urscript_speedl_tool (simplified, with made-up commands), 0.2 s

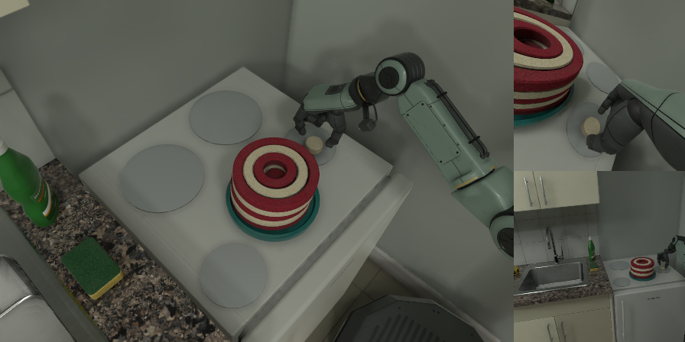R 164 712 617, 0 100 0, -86 0 50, 32, tips 19 20 148, 19 91 150, 8 52 89, -13 48 79. Base. Camera 1614, 3 81 58, 100 -3 0

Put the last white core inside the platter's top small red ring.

speedl(in_tool([-0.001, 0.000, 0.046, 0.00, 0.00, 0.00]), a=5)
rq_move(183)
set_thumb([0.000, 0.000, 0.000])
set_index([0.000, 0.000, 0.000])
set_middle([0.000, 0.000, 0.000])
set_ring([0.000, 0.000, 0.000])
set_base([0.000, 0.000, 0.00])
